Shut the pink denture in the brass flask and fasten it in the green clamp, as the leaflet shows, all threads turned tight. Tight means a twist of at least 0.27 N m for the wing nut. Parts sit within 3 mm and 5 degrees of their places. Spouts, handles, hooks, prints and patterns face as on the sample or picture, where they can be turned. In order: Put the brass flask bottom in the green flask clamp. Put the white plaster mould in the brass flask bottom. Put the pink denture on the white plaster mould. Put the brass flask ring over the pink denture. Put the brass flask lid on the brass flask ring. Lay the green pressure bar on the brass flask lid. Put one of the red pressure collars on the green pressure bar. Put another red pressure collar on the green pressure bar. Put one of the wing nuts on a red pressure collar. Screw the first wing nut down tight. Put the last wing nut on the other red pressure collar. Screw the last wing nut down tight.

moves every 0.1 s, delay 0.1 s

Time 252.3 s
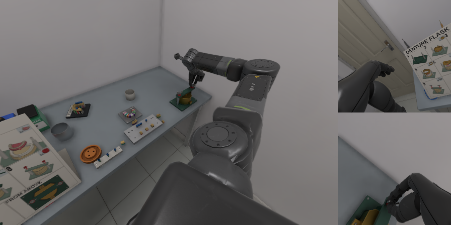C546 R545612425501600501567499574005t517532623i523548625m507557628r490543556l478542552e573549342 L373564197470594517581534452096t515512623i521394624m504394625r487393622l472396602e441534106 E440543

R498501498t499497500i500501499l501500500
Rt499496500i500501499m500502499
Rt499493500i500509500m499508498r500499502l501499502
Rt499488501i499519501m499515498r500500504l501498503
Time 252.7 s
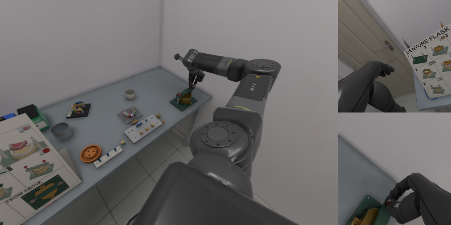C546 R545612424500600501567499575012t516529623i524550624m506561628r490543556l478542552e574549342 L373564197470594517581534452096t515512623i521394624m504394625r487393622l472396602e441534106 E440543

Rt500491501i499525500m500512498r500499504l501497504
Rt500496500i500516500m501505499l501498503
Rt500501500i500505500m501499500r500497504l501499503
Rt500503500i501498501r500498504
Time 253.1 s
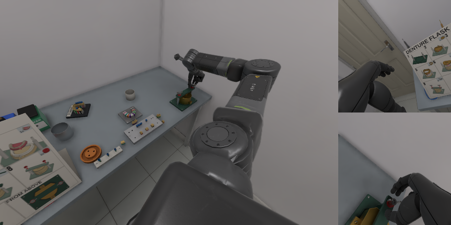C546 R545613424500600500567500575040t515518624i523574624m506574625r490542561l479539556e574549342 L373564197470594517581534452096t515512623i521394624m504394625r487393622l472396602e441534106 E440543

Rt500503500l500500502
Rr500500502
R499497500l500500501
R499490500l500501501
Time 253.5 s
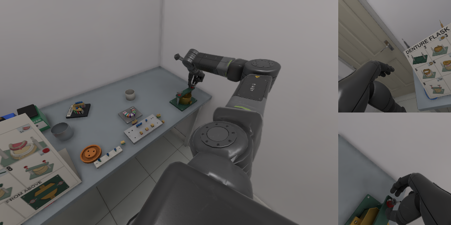C546 R545612424500600500567500574035t515521624i524572625m507572625r490540565l479538558e574549342 L373564197470594517581534452096t515512623i521394624m504394625r487393622l472396602e441534106 E440543

R499483499
R501479498r500500501e505500496
R502481497e505501496
hold
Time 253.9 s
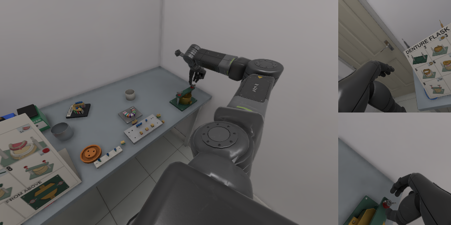C546 R545606424500600500567500575035t515522624i524572625m507572625r490540566l478539559e575549341 L373564197470594517581534452096t515512623i521394624m504394625r487393622l472396602e441534106 E440543

R499496499499500500500
hold
hold
R499499500500496500500t500498500i500502500m500502500
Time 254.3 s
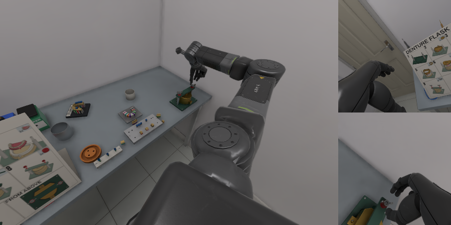C546 R546604423500600499567500575035t515522624i524572625m507572625r490540566l478539559e575549341 L373564197470594517581534452096t515512623i521394624m504394625r487393622l472396602e442534106 E440543

R499499501500492500500t500494500i500506500m500506500
R499499501500485500500
R497500501500478500500
R497500501501472500500
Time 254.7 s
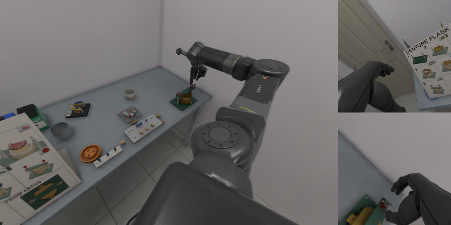C546 R545604424500600499555501584046t515517624i524577625m507578625r490540566l478539559e577548339 L373564197470594517581534452096t515512623i521394624m504394625r487393622l472396602e442534106 E440543

R496500502501468500500
R497500502500467500500
R496499503500466501500e510501491
R497500503500466501500e508504493
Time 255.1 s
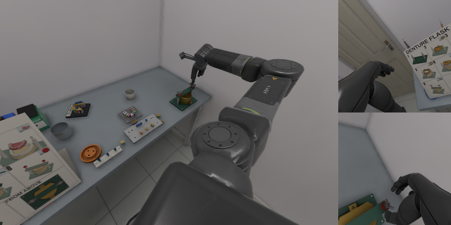C546 R544605425500600499515501599047t515516624i524578625m507578625r490540566l478539559e582545335 L373564197470594517581534452096t515512623i521394624m504394625r487393622l472396602e441534106 E440543

R497500503500466500500
R497500502500466500500
R496499502501466500500
R496500502501466500500
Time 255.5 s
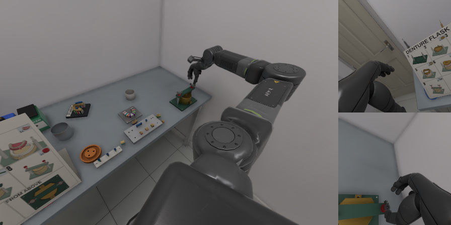C546 R543605426500600499469501595047t515516624i524578625m507578625r490540566l478539559e584547333 L373564197470594517581534452096t515512623i521394624m504394625r487393622l472396602e441534106 E440543

R496500502500465500500
R497500502500466500500
R496500502500465500500
R496500502500466500500
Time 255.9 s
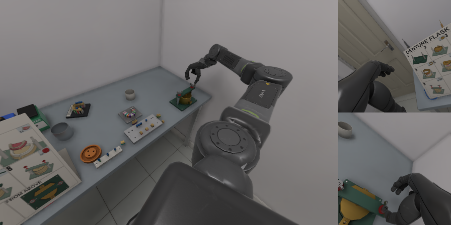C546 R543606427500600499429500571047t515516624i524578625m507578625r490540566l478539559e580552337 L373564197470594517581534452096t515512623i521394624m504394625r487393622l472396602e441534106 E440543

R496501502500467500500
R497503502501473500500
R497507501501480500500
R499511500500489499500
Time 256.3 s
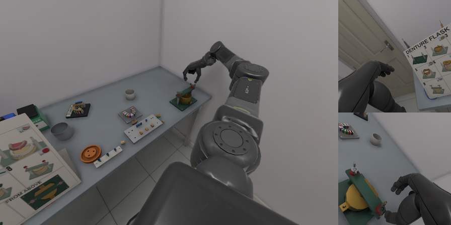C546 R542607428499600499407499536047t515516624i524578625m507578625r490540566l478539559e569555345 L373564197470594517581534452096t515512623i521394624m504394625r487393622l472396602e441534106 E440543

R500513499500496499500
R501509498
R502503495
R501500491
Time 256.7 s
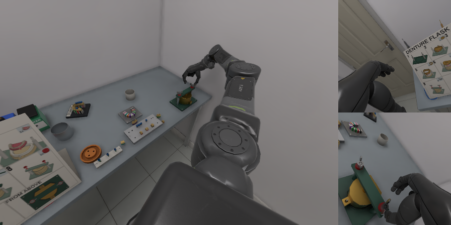C546 R542612427500600500405500530047t515516624i524578625m507578625r490540566l478539559e565555348 L373564197470594517581534452096t515512623i521394624m504394625r487393622l472396602e441534106 E440543

R500499488
R495499487
R491499488
R490499492t504498501
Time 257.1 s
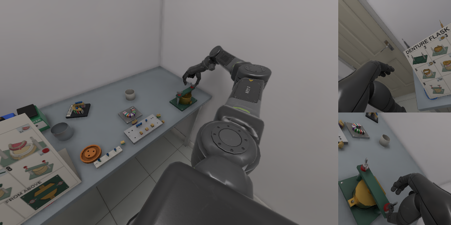C546 R541612423500600500405500530046t512517624i524578625m507578625r490540566l478539559e571555344 L373564197470594517581534452096t515512623i521394624m504394625r487393622l472396602e441534106 E440543

R491499495t505499501
R493499498t507500501
hold
Rt508503501
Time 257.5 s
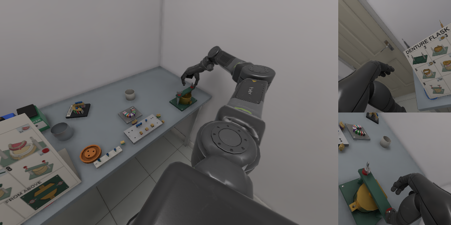C546 R539612422500600500405500530049t512513624i524578625m507578625r490540566l478539559e573554343 L373564197470594517581534452096t515512623i521394624m504394625r487393622l472396602e441534106 E440543

hold
Rt507504500
hold
R498499499t506504499
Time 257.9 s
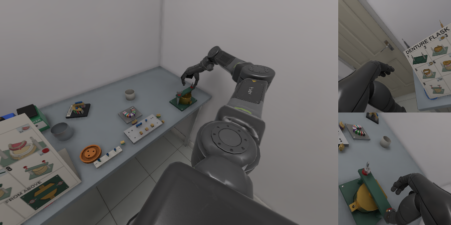C546 R539612422500600500405500530048t515514625i524578625m507578625r490540566l478539559e573554343 L373564197470594517581534452096t515512623i521394624m504394625r487393622l472396602e441534106 E440543

R504500499
R510500500t502501500i500497500m500497500
R514500501t498499500i500495500m500495500
R513500501i500495500m500495500
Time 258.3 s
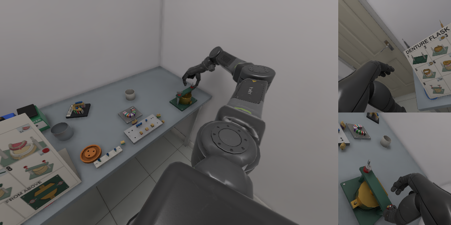C546 R542612422500600500405500530045t519516624i524576625m507576625r490540566l478539559e573554343 L373564197470594517581534452096t515512623i521394624m504394625r487393622l472396602e441534106 E440543

R508500501t497499500i500495500m500495500
R502500501500502500500i500495500m500495500
R499500500500514500500i500495500m500495500
R498500500500526499500i500495500m500495500e524499482
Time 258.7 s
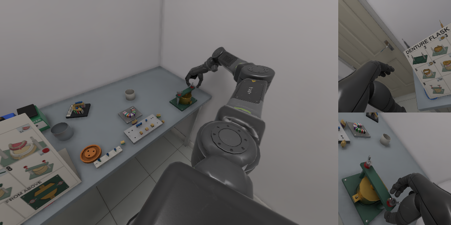C546 R545612422500600500406500533039t515515624i524569625m507570625r490540566l478539559e573554343 L373564197470594517581534452096t515512623i521394624m504394625r487393622l472396602e441534106 E440543

R498498500500534499500i500495500m500495500
R497498500500535500500i500495500m500495500
R498498500500535500500i500495500m500495500
R498499501501535500500i500495500m500495500
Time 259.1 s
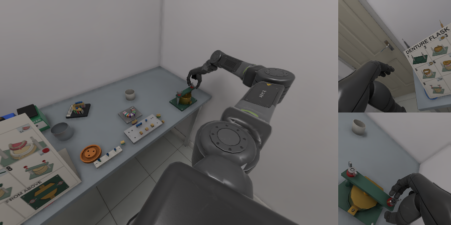C546 R545613423500600499429501571033t515515625i524563625m507563626r490540566l478539559e582552335 L373564197470594517581534452096t515512623i521394624m504394625r487393622l472396602e441534106 E440543

R497499501501535500500i500495500m500499500
R498499501500536500500t500504500i500499500m499498499
R499499501500536500500t501514498i499496498m499493497r500501499l501500499
R500499502500536500500t502528494i498490496m499486494r500500497l501500498
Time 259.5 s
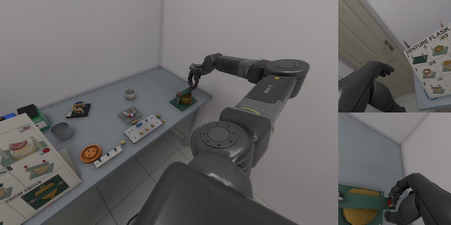C546 R544612423500600499470501595028t515517624i524558625m507563626r490540566l478539559e584544332 L373564197470594517581534452096t515512623i521394624m504394625r487393622l472396602e441534106 E440543

R500499501500536500500t504538486i497484492m499479489r500500497l501500497
R499499501500537500500t503532486i497486493m498479489r500500497
R498498501501537500500t503529487i496484493m496476488r500500497l500500498
R499498500500536500500r500500497l500500498
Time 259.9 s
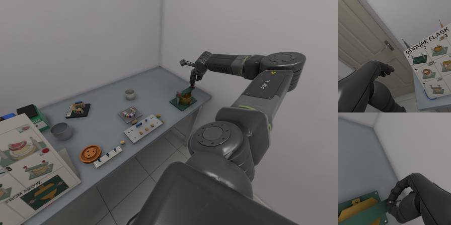C546 R544613424500600500518500598006t517534622i522551622m510559624r490540563l479539556e580540335 L373564197470594517581534452096t515512623i521394624m504394625r487393622l472396602e441534106 E440543

R499498500500536500500t503531485i496484494m494475487r500500497l500501498
R499499500499536500500t502531485i495491497m496473486r500500497l501501498
R499499500499536500500t502531485m497475487r500501497l500501498
R500500499499534500500t503527487m498477488l500501498
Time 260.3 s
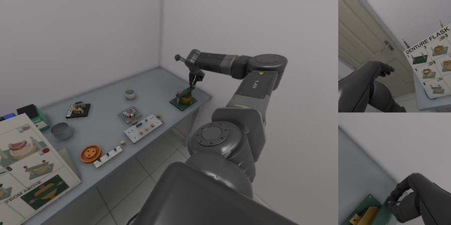C546 R544612425500600501562500578002t516535622i520547623m507557626r490540559l479540553e575545341 L373564197470594517581534452096t515512623i521394624m504394625r487393622l472396602e441534106 E440543

R500500496499523499500t504522491i501491496m498480490l500501498
Rt504518493i502493497m499482491r500501499
R499500496t502516494i501495498m499483491
Rt499512496i500497499m501485493r499501499
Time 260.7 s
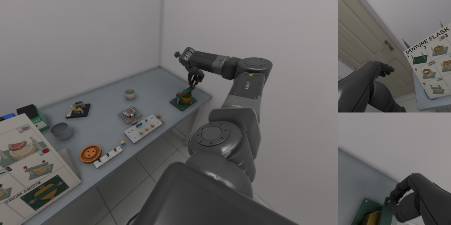C546 R545612425501600501580499559002t517535622i523547623m502556626r490541557l479542551e569549345 L373564197470594517581534452096t515512623i521394624m504394625r487393622l472396602e442534106 E440543

Rt498510497i499498499m502488494r499501499
R497500498499497501500t497508498i500500499
R497500497499491501500t496506498i500501500m498488494r500502499
R497500497499487501500t497507497i500499500m499487493
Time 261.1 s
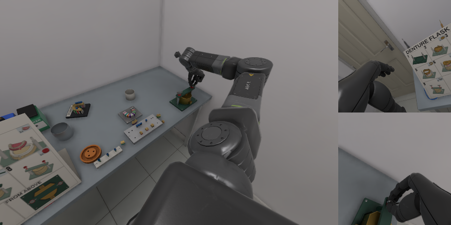C546 R545612425500600501579499561004t518534623i523548623m506557627r490542556l478542551e569549345 L373564197470594517581534452096t515512623i521394624m504394625r487393622l472396602e441534106 E440543

R497500497499485500500t497511496i499497499m499485492
R497501497499488500500t498505498i499498499m500492496r500499500
R498501497499493500500t500499500i500500499m500500501
Ri500501499m500501500
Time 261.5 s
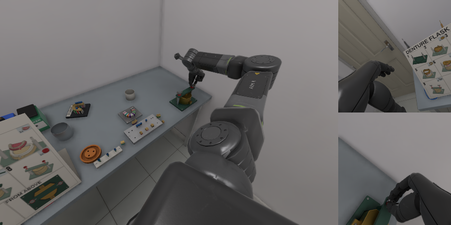C546 R545612425500600501567499574004t518534622i523549624m506557627r490543556l478542551e572546342 L373564197470594517581534452096t515512623i521394624m504394625r487393622l472396602e441534106 E440543

Rt499498501i500501500m500501500
Rt499497501i500502500m500502499
Rt499496500i500502500m500502499
R498500499t498491501i501515501m500511499r500499504l500500502
